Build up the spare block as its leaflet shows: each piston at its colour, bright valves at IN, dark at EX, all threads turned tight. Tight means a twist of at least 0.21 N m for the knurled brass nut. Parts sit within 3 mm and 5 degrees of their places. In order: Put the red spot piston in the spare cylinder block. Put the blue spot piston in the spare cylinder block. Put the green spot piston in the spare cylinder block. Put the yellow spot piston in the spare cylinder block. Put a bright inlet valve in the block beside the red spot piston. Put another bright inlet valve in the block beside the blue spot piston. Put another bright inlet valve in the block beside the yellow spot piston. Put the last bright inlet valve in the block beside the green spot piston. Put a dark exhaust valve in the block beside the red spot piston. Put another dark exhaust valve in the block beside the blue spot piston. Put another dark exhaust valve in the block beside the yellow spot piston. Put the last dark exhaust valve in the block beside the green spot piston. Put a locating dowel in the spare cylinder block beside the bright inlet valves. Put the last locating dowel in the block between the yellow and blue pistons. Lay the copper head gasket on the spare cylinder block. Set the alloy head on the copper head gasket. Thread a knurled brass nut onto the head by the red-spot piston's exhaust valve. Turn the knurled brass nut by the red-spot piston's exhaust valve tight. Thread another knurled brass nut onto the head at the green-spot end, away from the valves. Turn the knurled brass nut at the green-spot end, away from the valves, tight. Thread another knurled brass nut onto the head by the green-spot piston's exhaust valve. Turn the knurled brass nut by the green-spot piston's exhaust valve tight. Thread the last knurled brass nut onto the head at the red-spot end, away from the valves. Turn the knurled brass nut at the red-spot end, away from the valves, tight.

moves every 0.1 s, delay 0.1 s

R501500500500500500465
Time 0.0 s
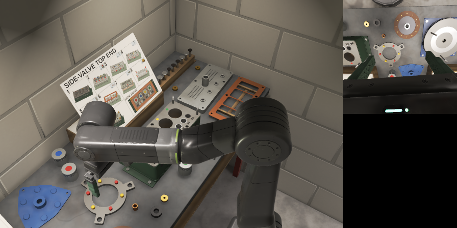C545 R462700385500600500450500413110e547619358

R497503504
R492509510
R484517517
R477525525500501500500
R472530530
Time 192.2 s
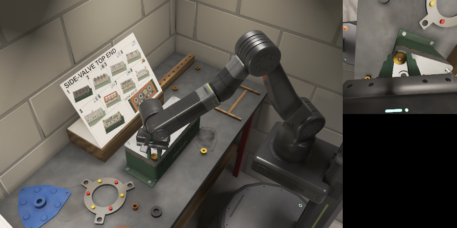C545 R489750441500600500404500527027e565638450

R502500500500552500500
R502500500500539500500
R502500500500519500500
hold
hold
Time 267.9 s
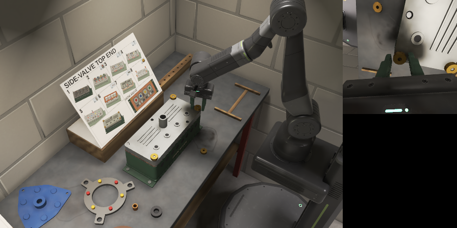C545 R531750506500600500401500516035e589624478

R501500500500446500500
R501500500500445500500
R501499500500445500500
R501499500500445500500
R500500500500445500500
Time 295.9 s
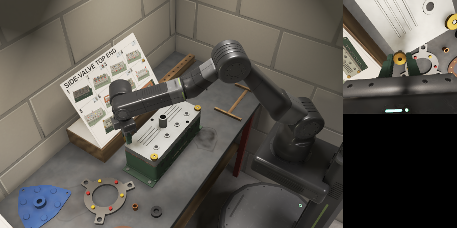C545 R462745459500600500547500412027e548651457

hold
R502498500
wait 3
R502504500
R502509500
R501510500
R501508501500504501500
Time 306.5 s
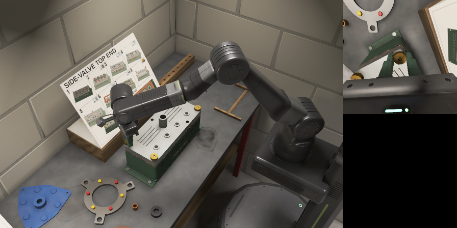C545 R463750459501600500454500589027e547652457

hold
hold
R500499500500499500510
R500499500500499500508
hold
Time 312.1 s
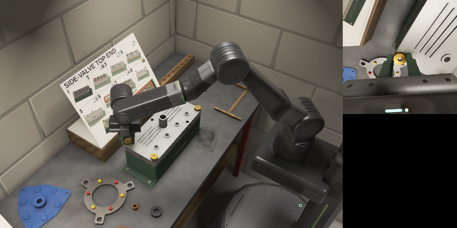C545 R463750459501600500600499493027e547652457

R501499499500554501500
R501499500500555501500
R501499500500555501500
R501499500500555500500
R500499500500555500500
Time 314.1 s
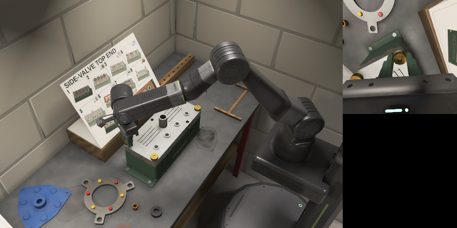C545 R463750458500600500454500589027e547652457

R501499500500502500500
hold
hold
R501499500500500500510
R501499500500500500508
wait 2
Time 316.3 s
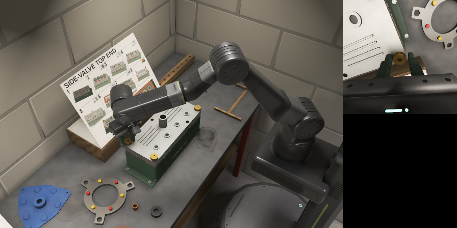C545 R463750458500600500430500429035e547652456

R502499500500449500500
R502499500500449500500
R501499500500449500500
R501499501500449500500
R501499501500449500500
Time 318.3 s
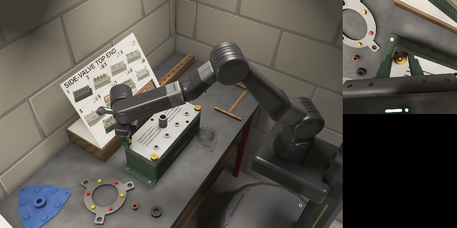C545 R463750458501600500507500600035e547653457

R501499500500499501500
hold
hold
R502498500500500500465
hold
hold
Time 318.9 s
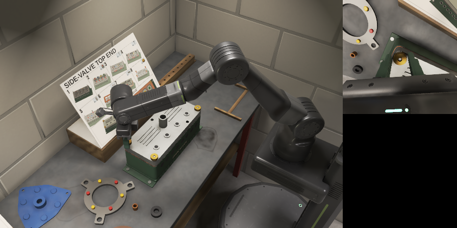C545 R463750458500600500504500600035e547652457

hold
hold
hold
R501499500500504500500
R501499500500522500500
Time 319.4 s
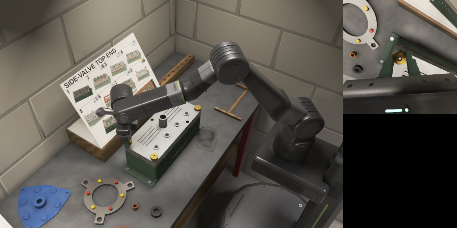C545 R463750458500600500504500600027e547652457

R501500500500541500500
R501500500500549500500
R501500500500551500500
R501500500500551500500
R501500500500551500500
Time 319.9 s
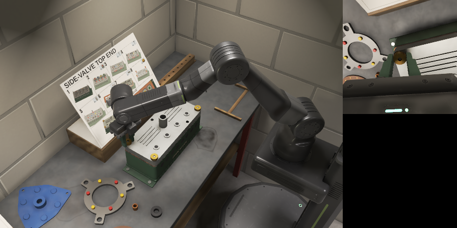C545 R463750458500600500575500566027e547652457

R501500500500552500500
R501500500500552500500
R501500500500551500500
R501500500500551500500
R501500500500551500500
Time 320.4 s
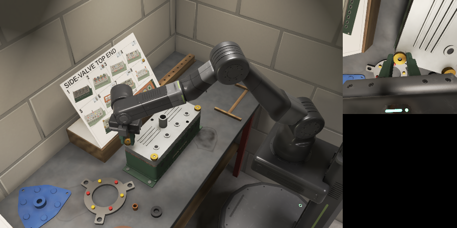C545 R463750458500600500597500475027e547652457

R501500500500551500500
R501500500500551500500
R501500500500551500500
R501500500500552500500
R501500500500552500500
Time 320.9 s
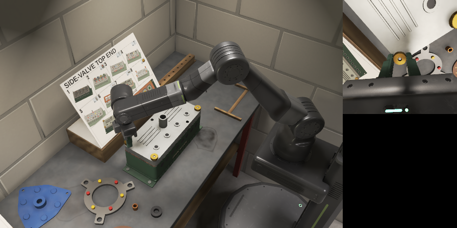C545 R463750458500600500533500406027e547652457

R501500500500551500500
R501500500500551500500
R501500500500551500500
R501500500500551500500
R501500500500551500500
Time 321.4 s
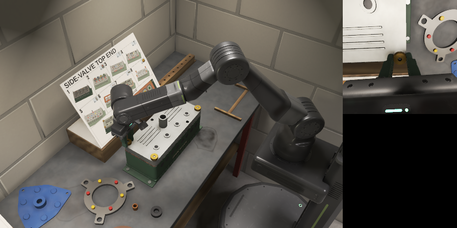C545 R463750458500600500441500420027e547652457

R501500500500552500500
R501500500500552500500
R501500500500551500500
R501500500500551500500
R501500500500551500500
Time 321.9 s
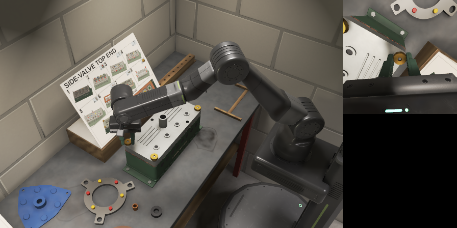C545 R463750458500600500400500505027e547652457

R501500500500551500500
R501500500500551500500
R501500500500551500500
R501500500500548500500
R501500500500530500500
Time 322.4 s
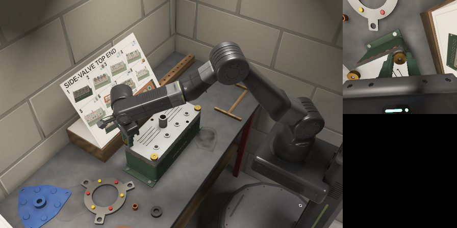C545 R463750458500600500447500585027e547652457

hold
R501500500500502500500
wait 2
R501500500500499500510
R501500500500499500508
hold
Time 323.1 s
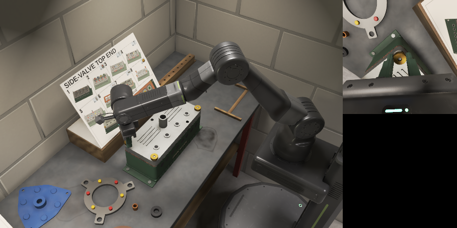C545 R463750458500600500463500593027e547652457

hold
hold
hold
R502498500500496500500
R501499500500478500500
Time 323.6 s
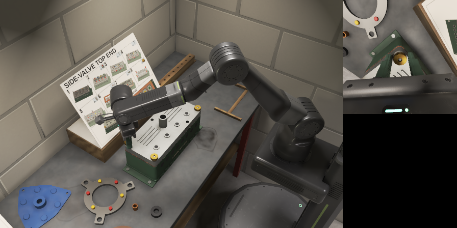C545 R463750458500600500463500593035e547653457

R501499500500459500500
R501499501500451500500
R502499501500449500500
R502499500500449500500
R501499500500449500500
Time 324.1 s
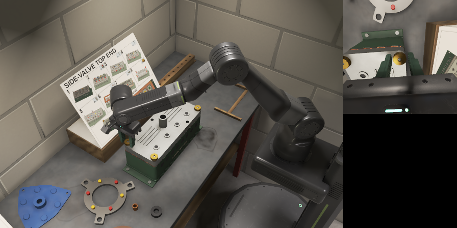C545 R463750458500600500411500546035e547653456

R501499500499449500500
R501499500499449500500
R501498501500449500500
R501499500500449500500
R502499500500449500500
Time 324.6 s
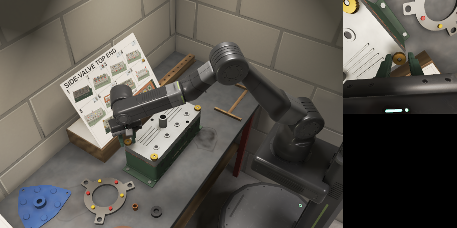C545 R463750458500600500412500452035e547653457

R502499500500449500500
R501499500500449500500
R501499500500449500500
R502499501500449500500
R502499501500449500500
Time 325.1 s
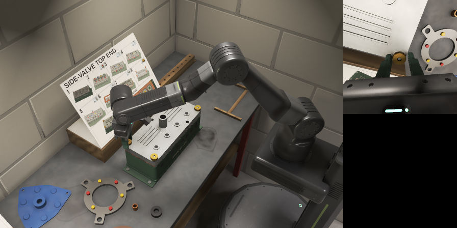C545 R463750458500600500490500401035e547653456

R501499500500449500500
R501499500500449500500
R501499500500449500500
R501499501500449500500
R502499500500449500500
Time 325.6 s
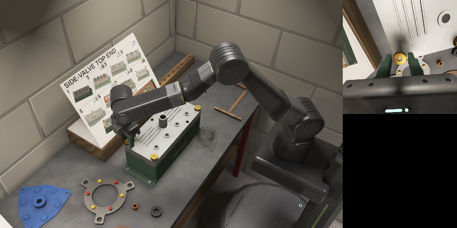C545 R463750458500600500577500436035e547653456

R502499500499449500500
R501499500499449500500
R501499501500450501500
R501499500500449501500
R502498500500449500500
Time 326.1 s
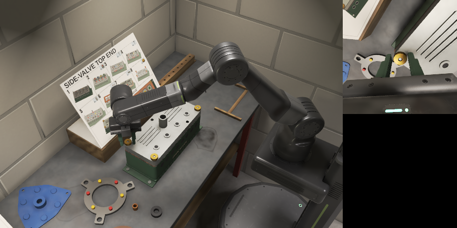C545 R463750458500600500596500527035e547653457

R501499500500449500500
R501499500500453500500
R501499500500471500500
R502499501500490500500
R502499501
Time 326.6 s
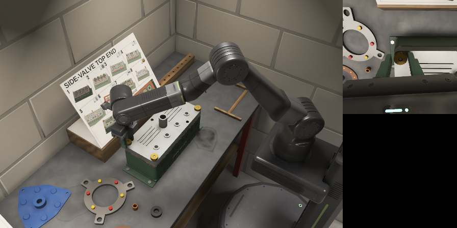C545 R463750458501600500545500589035e547653456

R501499500500500501500
R501499500
hold
R501499501500500500465
hold
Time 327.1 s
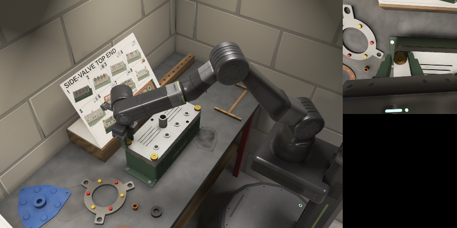C545 R463750458500600500543500590035e547652457

hold
hold
hold
hold
R502499500500504500500
R502499500500522500500
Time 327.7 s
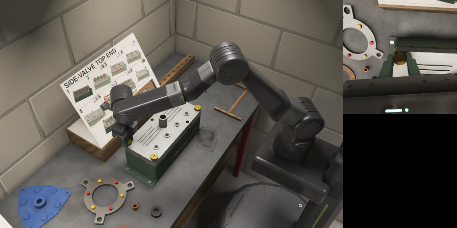C545 R463750459500600500543500590027e547653457

R502499499500541500500
R502499499500549500500
R501499499500551500500
R501499499500551500500
R501499499500551500500
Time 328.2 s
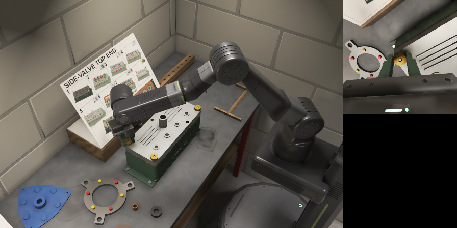C545 R463750459500600500592500540027e547653457

R501499499500551500500
R501499499500551500500
R501499499500551500500
R501499499500551501500
R501499499500551501500
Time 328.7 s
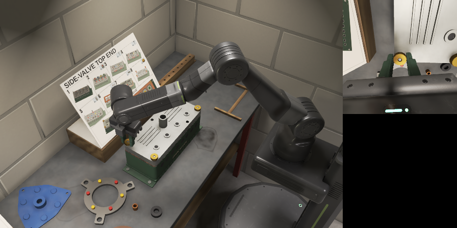C545 R463751459501600500585500447027e547653457

R500499499500551501500
R500499499500551500500
R500499499500551501500
R500499500500551501500
R500499500500551501500
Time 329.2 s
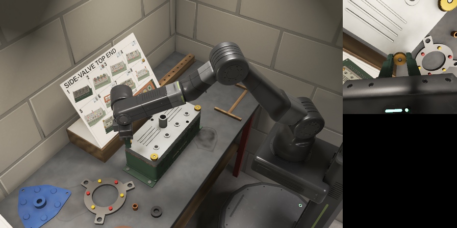C545 R463751458500600500504500400027e547653456

R500499500500551501500
R500499500500551500500
R500499500500551500500
R500499500500551501500
R501499500500551501500
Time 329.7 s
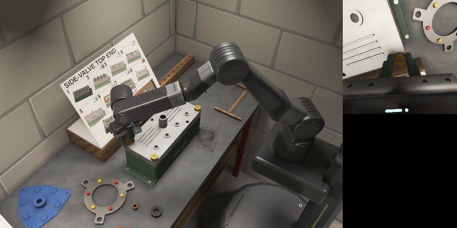C545 R463751458501600500419500441027e547653457

R501499500500551500500
R501499500500551500500
R501499500500552500500
R501499501500552500500
R501499501500552500500
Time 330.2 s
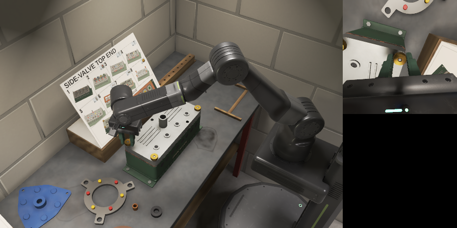C545 R463751458500600500406500533027e547653457

R501499501500552500500
R501499500500548500500
R501499500501531500500
hold
R502499500
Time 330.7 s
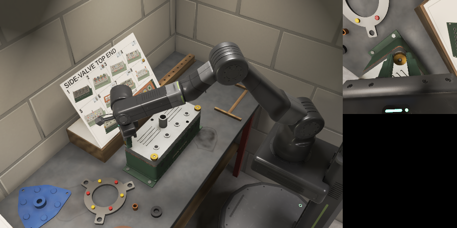C545 R462751458500600500461500592027e547653456

hold
R502499500500501500513
hold
hold
hold
R501498501
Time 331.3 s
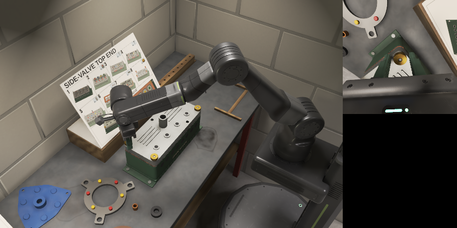C545 R463751458501600500463500593040e547653456

R502491500
R504483499500499501500
R514478493500496501500
R525476487500494500500
R533476482500492500500
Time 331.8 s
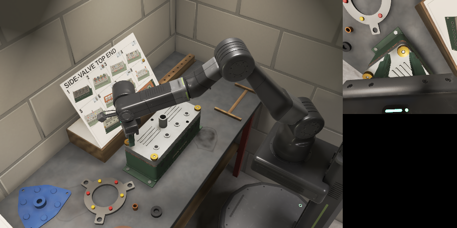C545 R466744456500600500459500591040e551649456

R537477480500490500500
R539478479500489500500
R539478479500490500500
R539479479499490499500
R539479480499490499500
